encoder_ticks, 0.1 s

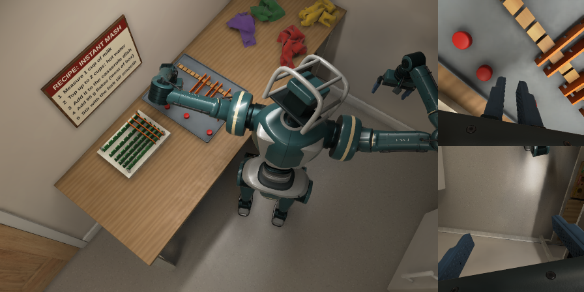R joints 6 115 17 117 124 -98 32, 313 -365 1161, 0 0 -100, 0 100 0, 110. L joints 27 115 -67 101 -70 52 -3, 227 600 893, -1 0 -100, 22 -98 0, 17. Torso joints 401. Base. Camera -610 72 2379, 38 14 -91, 27 -96 -3
2122,3362,2244,3379,3456,932,2411,110,2359,3360,1286,3198,1247,2640,2015,17,401,0,0,2048

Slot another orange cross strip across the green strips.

2122,3361,2244,3379,3456,932,2411,110,2344,3308,1365,3201,1195,2684,1997,17,401,0,0,2048
